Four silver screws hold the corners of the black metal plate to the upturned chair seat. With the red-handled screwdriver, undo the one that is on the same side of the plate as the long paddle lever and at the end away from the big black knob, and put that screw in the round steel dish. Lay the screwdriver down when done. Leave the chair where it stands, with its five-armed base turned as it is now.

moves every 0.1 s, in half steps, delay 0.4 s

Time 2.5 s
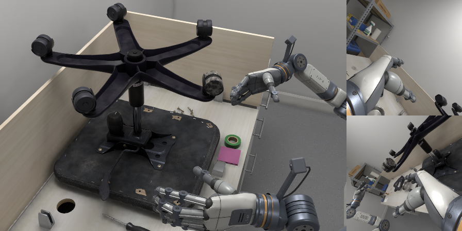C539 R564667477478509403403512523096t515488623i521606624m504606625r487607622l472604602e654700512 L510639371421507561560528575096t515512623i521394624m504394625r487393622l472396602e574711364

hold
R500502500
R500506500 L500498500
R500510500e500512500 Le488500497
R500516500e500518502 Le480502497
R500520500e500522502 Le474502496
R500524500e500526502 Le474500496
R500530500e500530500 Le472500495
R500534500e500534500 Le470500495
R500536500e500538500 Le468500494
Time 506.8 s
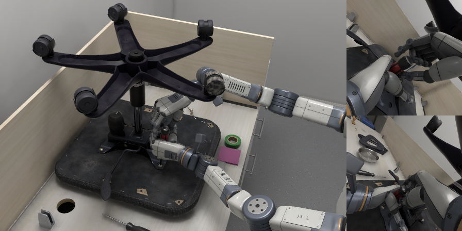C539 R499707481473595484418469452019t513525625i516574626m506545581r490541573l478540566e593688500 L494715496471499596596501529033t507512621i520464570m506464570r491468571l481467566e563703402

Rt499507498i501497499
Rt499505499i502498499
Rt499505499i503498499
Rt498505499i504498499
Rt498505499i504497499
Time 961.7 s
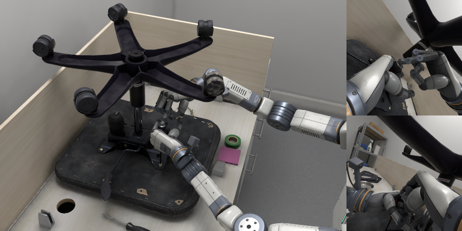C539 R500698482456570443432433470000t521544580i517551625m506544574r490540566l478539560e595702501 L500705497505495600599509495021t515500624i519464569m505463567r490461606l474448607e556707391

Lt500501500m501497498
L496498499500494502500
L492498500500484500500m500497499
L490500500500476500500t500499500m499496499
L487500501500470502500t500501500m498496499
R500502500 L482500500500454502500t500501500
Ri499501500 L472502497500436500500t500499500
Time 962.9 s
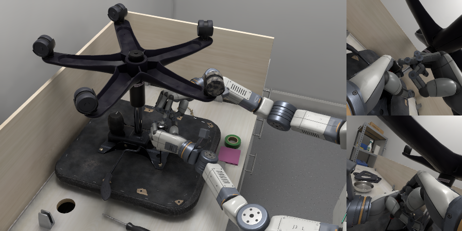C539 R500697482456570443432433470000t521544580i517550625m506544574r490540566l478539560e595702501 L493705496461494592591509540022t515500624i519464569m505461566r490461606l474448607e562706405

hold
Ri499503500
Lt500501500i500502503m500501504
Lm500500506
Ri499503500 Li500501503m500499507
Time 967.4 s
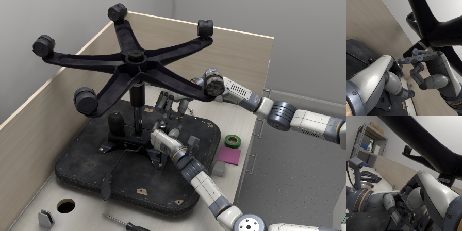C539 R500698482456570443432433470000t521544580i517551625m506544574r490540566l478539560e595702501 L501705497506495600599509495023t515501624i520462568m506464567r490461606l474448607e556707391

Ri499502500 L476502498500446500500
L470502497498432500500
L477504494499438498500
L481504493499450498500
L487502495500464500500
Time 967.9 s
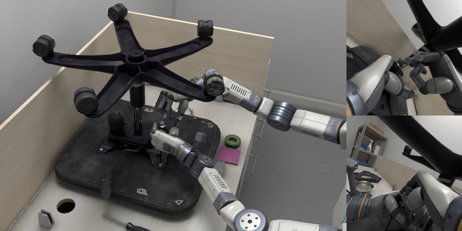C539 R500698482456570443432433470000t521544580i517551626m506544574r490540566l478539560e595702501 L495705496475494597596509526023t515501624i520462568m506464566r490461606l474448607e558707397

L495502497500480500500t500499500i501498497m499497498
Li501499496m499496499
L498502500t500501500m498496500
Li500499495
Lt500499500
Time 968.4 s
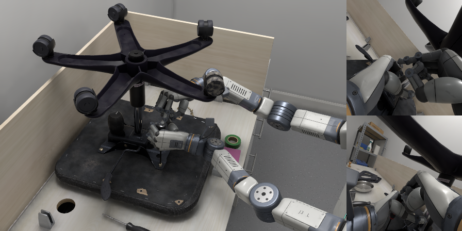C539 R500698482456570443432433470000t521544580i517550625m506544574r490540566l478539560e595702501 L490706495439495579579509561023t515501624i520462568m506464566r490461606l474448607e569704414

Ri499503500 Li500503501m500500505
Li500502502m501500506
Lt500502500i500502503m501500506
Lt500501500i500501505m501502504
Li500500505m500503500
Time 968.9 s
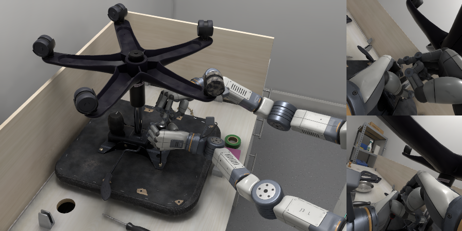C539 R500697482456570443432433470000t521544580i517550625m506544574r490540566l478539560e595702501 L489706494438496578578509562023t515500624i520463567m504462569r490461606l474448607e570704416

Lt500499500i500501505
Li500501501
hold
Lt500501500
Ri499504501 Lt500501500i499500500
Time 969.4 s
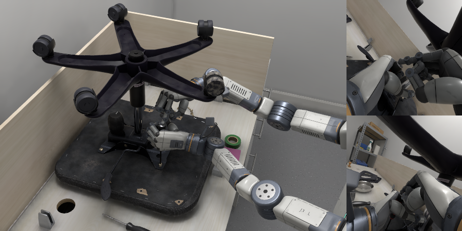C539 R500697482456570443432433470000t521544580i517550625m506544574r490540566l478539560e595702501 L489706494439495579578509562021t515500624i520465573m505464575r490461606l474448607e570704416

Lt500499500
Lt500499500
Ri499502500
L501500502500506500500
L507498504500522500500t500501500
L513498505502538500500
L521498507501556502500t499500500e450512412
L527498509500568502500t500499500e453500412
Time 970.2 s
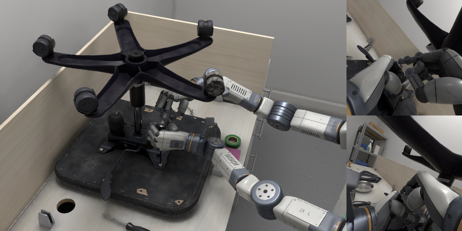C539 R500697482456570443432433470000t521544580i517550625m506544574r490540566l478539560e595702501 L490706495440495580579509560019t515500624i519466574m505465574r490461606l474448607e569704415

Ri499503500 L524500504500558500500i501500500e471498435
L516502500500540500500
L513502499500530500500t500501500
L511500498500526500500t500501500e496500485
L508502500498522500500t500501500i500500499e496498491
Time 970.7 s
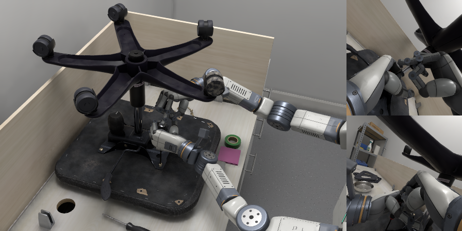C539 R500697482456570443432433470000t521544580i517550625m506544574r490540566l478539560e595702501 L496705497480494598597509521019t515500624i519466574m505465574r490461606l474448607e559707398

Ri499504501 L504502501498512500500t500499500i499500499
Lt500499500i498500499
Ri499505501
Lt500501500i499501501
Lt500501500i500499497m500499495
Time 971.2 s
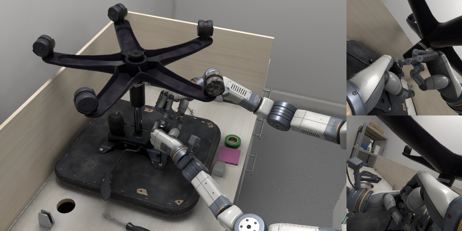C539 R500697482456569443432433470000t521544580i517549625m506544574r490540566l478539560e595702501 L500705497505495600599509496020t515500624i520466574m505465574r490461606l474448607e556707391

Li501499496
Lm500499495
Lt500499500m500498496
Lt500499500m501498496
Lt500501500m501498496
Lt500501500m501498496
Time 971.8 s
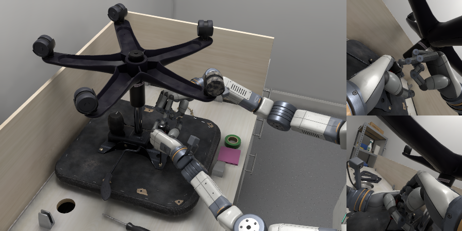C539 R500697482456570443432433470000t521544580i517550625m506544574r490540566l478539560e595702501 L500705497505495600599509495021t515500625i519465570m505464569r490461606l474448607e556707391

Lt499500500m501498497
Lt500499500m500497498
hold
Lt500501500m499497499
Lt500501500m499496499
Ri499503500 Lt500500499m498496500
Ri500502500 L498500500502496500500t500499500
L494500499502486500500m499497499
Ri500501500 L490500500500478500500
L487502501498474501500
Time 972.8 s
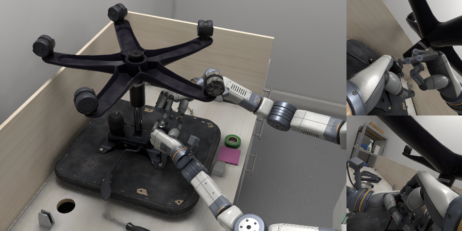C539 R500698482456570443432433470000t521544580i517551625m506544574r490540566l478539560e595702501 L500705497505495600599509495022t515501625i520465570m505461565r490461606l474448607e556707391

L484502500500462502500
L474502498500442500500
Ri499502500 L470504495500434500500
Ri499502500 L477504492498442500500
L482504491500452500500
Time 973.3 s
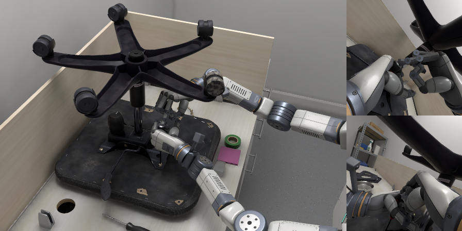C539 R500698482456570443432433470000t521544580i517550625m506544574r490540566l478539560e595702501 L498705497488494599599509513021t515499625i520465570m504461566r490461606l474448607e557707393

L487504493500466500500
hold
Ri499503500
Ri499504500
L498502500
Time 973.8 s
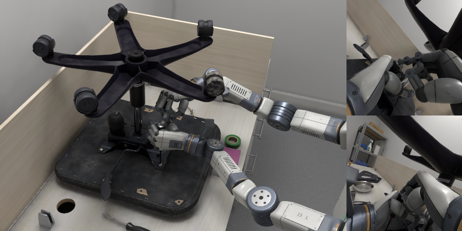C539 R500697482456570443432433470000t521544580i517550625m506544574r490540566l478539560e595702501 L490705495441495581580509559021t515499625i520465570m504461566r490461606l474448607e567705411

Lt500501499i500502503m500501505
Lm500500507
Ri499504500 Li500501504m501499508
Li500501504m501499507
Ri499504501 Li500501504m500501504
Lt500499501m500503501
Li499501500m499503498
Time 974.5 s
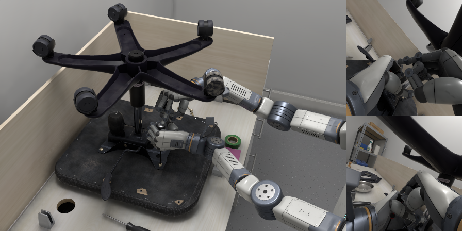C539 R500697482456570443432433470000t521544580i517550625m506544574r490540566l478539560e595702501 L489706494438496579578509562021t515500624i520466572m504462570r490461606l474448607e570704415

Ri499504501 Li499500497m500502497
Li499500495
Li500500495
Ri499502500 Li500499495m500500499
Li501499498
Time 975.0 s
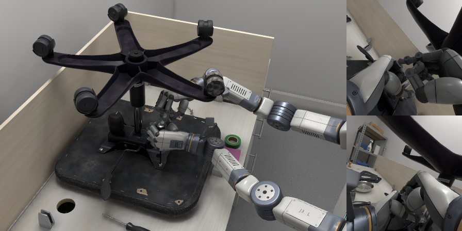C539 R500697482456570443432433470000t521544580i517551625m506544574r490540566l478539560e595702501 L489706494439495579579509561019t515500624i519467577m505463576r490461606l474448607e570704415

Li502499501
L503500503500508500500i502499505
Ri499503500 L509500506502524500500i501499506
L513498505502542500500i500500506
L521498507500560502500i499501501
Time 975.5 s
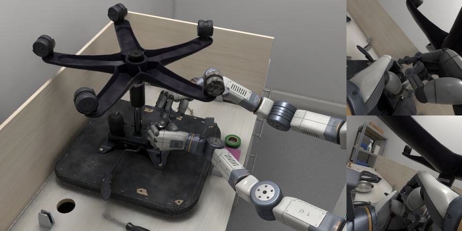C539 R500698482456570443432433470000t521544580i517551625m506544574r490540566l478539560e595702501 L489706494439495579579509561019t515499625i519466570m505464573r490461606l474448607e570704415

L527498507500568502500i499501498e457500413
L524500504500554500500t500501500i499501496
L516502502498536500500i498501495
L512502501500528500500i498501495
L510500500500526500500t500500499i498501495e497504487
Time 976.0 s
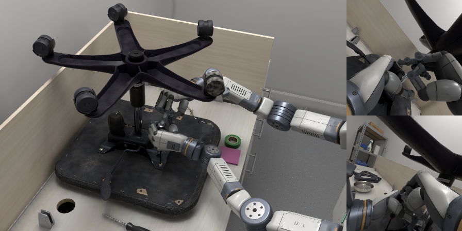C539 R500697482456570443432433470000t521544580i517550625m506544574r490540566l478539560e595702501 L493705496464494593593509536019t515500625i520466577m505464573r490461606l474448607e561708401

Ri499505501 L508502500500520500500t500499500i500500498e498500491
L504502501500510500500i502500502
Ri499506501 Lt500501500i503499506
L500502500500500500500i503498508
Lt500500499i502498508
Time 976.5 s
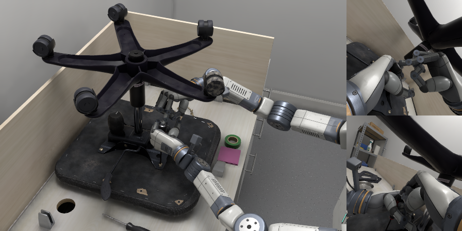C539 R500697482456570443432433470000t521544580i517549625m506544574r490540566l478539560e595702501 L499705497501494600600509500020t515500625i518467571m505464573r490461606l474448607e557708392

Ri499505501 Lt500499500i500498505
Li499499496m501500494
Li498501493
Lm501499495
Li498501493m500499496
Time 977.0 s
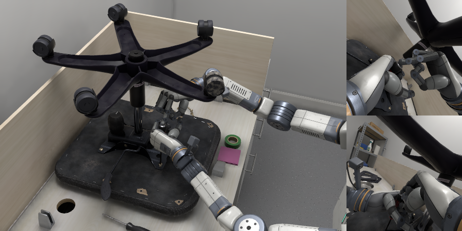C539 R500697482456570443432433470000t521544580i517550625m506544574r490540566l478539560e595702501 L500705497506495600599509495020t515501624i521466578m505464573r490461606l474448607e556708391

Lt500501500i498501493m500499495
Li499500493
Li500499496
Li502498498m501498497
Lt500499500i503496501m501497498
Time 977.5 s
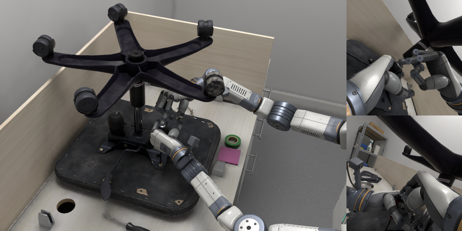C539 R500697482456570443432433470000t521544580i517551625m506544574r490540566l478539560e595702501 L500705497506495600599509495019t515499625i519466571m505464568r490461606l474448607e556708391

Ri499503500
hold
Li499498497m499497498
Li498499496
L496498501500496500500i498499495
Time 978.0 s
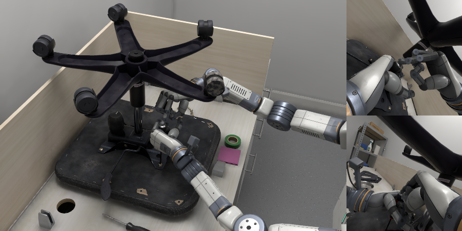C539 R500698482456570443432433470000t521544580i517551625m506544574r490540566l478539560e595702501 L500705497505495600599509495021t515500624i520464568m506464567r490461606l474448607e556708391

L492500500500486500500t500502499i498499494m499497498
L490500500500476500500t500502500
Ri499502500 L487502501500472500500t499500500
L482502500500460500500
L474502498500440500500
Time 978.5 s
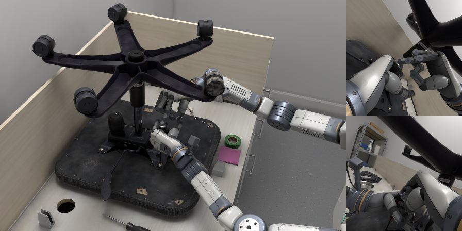C539 R500698482456570443432433470000t521544580i517551625m506544574r490540566l478539560e595702501 L500705497503494600600509497022t515500625i519462568m505463567r490461606l474448607e556708391

L472504495498434500500
L479504493498444500500
L482504491500452500500
L489504495500468500500
L497504497500486500500
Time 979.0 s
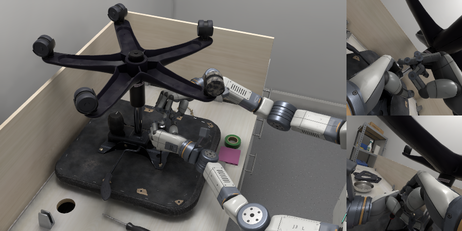C539 R500698482456570443432433470000t521544580i517551625m506544574r490540566l478539560e595702501 L493705496459495591591509541022t514500624i518463566m504462567r490461606l474448607e561707403

Ri499503500
L498502500
hold
Lt501500500i501499500m501499499
Li500502503m500501505
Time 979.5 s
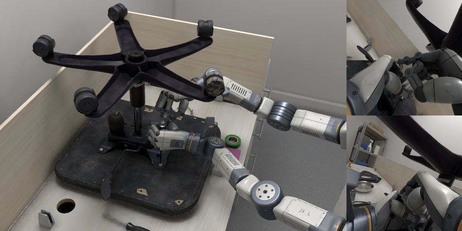C539 R500697482456570443432433470000t521544580i517550625m506544574r490540566l478539560e595702501 L489705494439495579578509562022t514500624i518463566m504462567r490461606l474448607e570704415

Lt500502500i500502503m500500506
Lt500502500i499502503m499499507
Lt500499500i499502503m500501505
Ri499504501 Lt500499500m500502501
Li501502504m501502499
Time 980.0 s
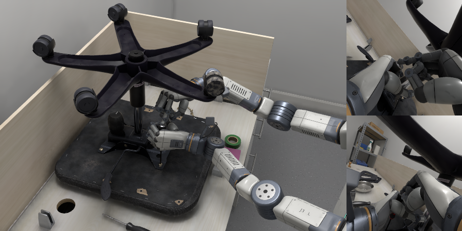C539 R500697482456570443432433470000t521544580i517550625m506544574r490540566l478539560e595702501 L489706494438495579578509562021t515500625i519464569m505463571r490461606l474448607e570704416

Lt500501500i501500502
Ri499502500
Lt500499500i501499500
Lt500499500m500501500
hold
Ri499503500
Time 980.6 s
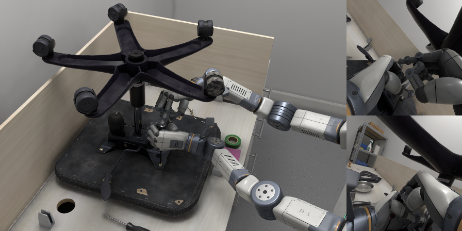C539 R500697482456570443432433470000t521544580i517550625m506544574r490540566l478539560e595702501 L489706494439495579579509561020t515500625i519466574m505464574r490461606l474448607e570704415

Lt500501500
Ri499504501 L503500503500510500500t500501500
L509500506500528500500t500500499
R499502498 L515498506500544500500t500499500
Ri500502500 L523498508502560500500e450508412
L527498507502566500500t500501500
L522500501500552500500
R500504500 L515502499498534500500t500500499
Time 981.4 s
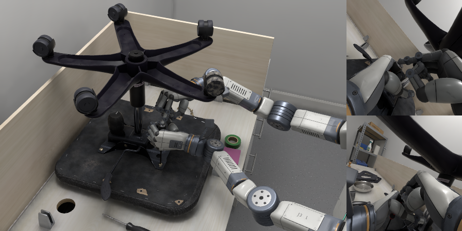C539 R500698482456570443432433470000t521544580i517551626m506544574r490540566l478539560e595702501 L491705496450495587586509550019t515500624i520466574m505465574r490461606l474448607e563707405

L510502500500526500500t500499500
R500502500i499503500 L509500498500526500500t500499500e497504489
R498502500 L507502498500520500500e498500491
L502500499500510500500
L500502500
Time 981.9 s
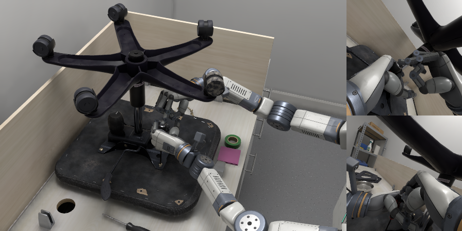C539 R500697482456570443432433470000t521544580i517550625m506544574r490540566l478539560e595702501 L498705497491495599599509509019t515500624i520466574m505465574r490461606l474448607e557707393

hold
hold
hold
hold
L501500502
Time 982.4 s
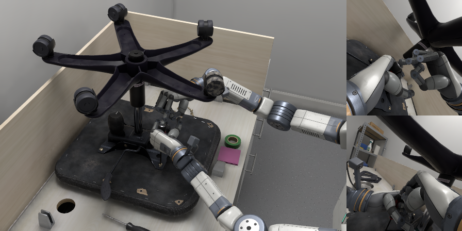C539 R500697482456570443432433470000t521544580i517550625m506544574r490540566l478539560e595702501 L500705497505494600599509495018t515499624i520466574m505465574r490461606l474448607e557708391

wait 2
Ri499504500
hold
Li500498497m500499495
hold
Li500498497m500499495
Li500498497m500498496
Li500498497
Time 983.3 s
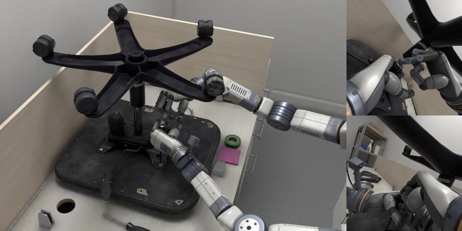C539 R500697482456570443432433470000t521544580i517550625m506544574r490540566l478539560e595702501 L500705497505494600599509495019t515500624i520466574m505465574r490461606l474448607e557708391

Li500498497m500498497
Li501498497m500498497
Li501498497m501498497
R500504500 Li501498497m501497497
Li500498497
